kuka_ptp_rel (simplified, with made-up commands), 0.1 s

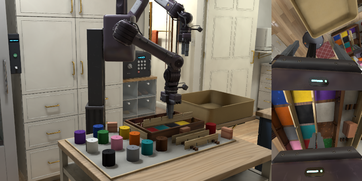R joints 36 91 -65 115 -64 -11 -101, 311 -420 86, -2 -1 -100, 54 -84 0, 3. L joints 151 -8 -134 96 -27 55 -159, 441 -55 373, 0 0 -100, 0 -100 0, 110. Torso joints 884. Base. Camera 108 -1868 523, 2 98 -21, 100 -2 1

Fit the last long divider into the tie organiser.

R: PTP_REL {A1 -0.07, A2 -0.24, A3 -0.04, A4 -0.19, A5 0.05, A6 -0.14, A7 -0.03}
R: GRIP(0.0)
